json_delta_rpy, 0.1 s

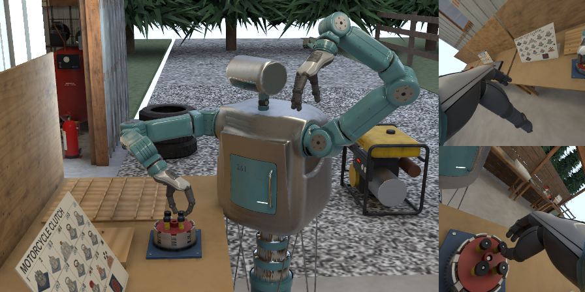R 462 -43 129, -1 8 -100, -24 97 8, 25, tips 15 27 124, 24 67 125, 6 67 125. L 325 306 496, 0 0 -100, -100 0 0, 96, tips 15 12 123, 21 -106 124, 4 -106 125. Base. Camera 1563 1000 776, -75 -60 -28, -63 78 0

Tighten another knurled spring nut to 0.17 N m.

{"right": {"position": {"x": -0.5, "y": 0.1, "z": -0.6}}}
